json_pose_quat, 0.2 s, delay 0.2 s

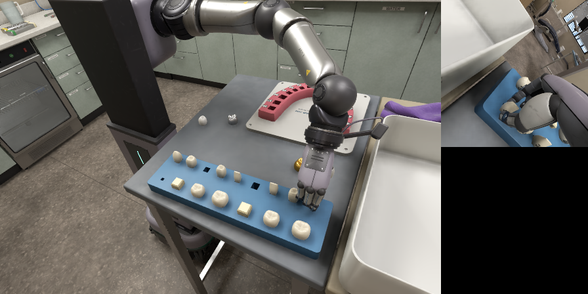R -234 -661 43, 0 0 -100, -100 -5 0, 5, tips 13 27 104, 13 52 106, 6 37 62, -8 34 55. Base. Camera -553 -708 477, 58 46 -67, 52 -84 -13
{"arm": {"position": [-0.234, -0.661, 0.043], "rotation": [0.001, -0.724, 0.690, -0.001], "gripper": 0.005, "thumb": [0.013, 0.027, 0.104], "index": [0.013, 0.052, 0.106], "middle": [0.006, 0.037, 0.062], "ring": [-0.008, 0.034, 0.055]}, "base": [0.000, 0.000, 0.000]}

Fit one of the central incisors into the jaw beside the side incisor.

{"arm": {"position": [-0.226, -0.659, 0.088], "gripper": 0.000, "thumb": [0.014, 0.039, 0.100], "index": [0.015, 0.040, 0.101], "middle": [0.006, 0.037, 0.057], "ring": [-0.008, 0.034, 0.051]}}
